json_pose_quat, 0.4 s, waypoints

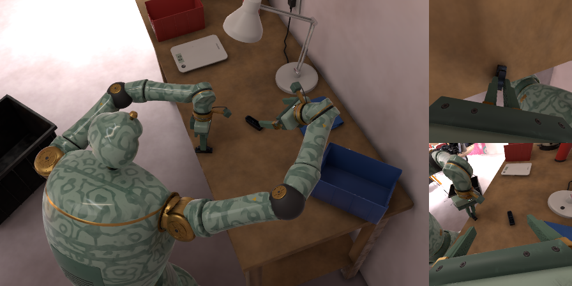R 597 -347 1002, 25 76 -59, 95 -30 1, 110. L 493 -118 830, -31 -6 -95, -89 -33 32, 13. Camera -219 -623 2053, 49 31 -81, 43 -90 -9
{"right": {"position": [0.597, -0.347, 1.002], "rotation": [0.263, -0.720, -0.528, -0.366], "gripper": 0.110}, "left": {"position": [0.493, -0.118, 0.830], "rotation": [0.117, 0.808, -0.566, -0.112], "gripper": 0.013}}

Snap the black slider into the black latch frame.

{"left": {"position": [0.496, -0.119, 0.829], "rotation": [0.111, 0.812, -0.568, -0.075], "gripper": 0.000}}
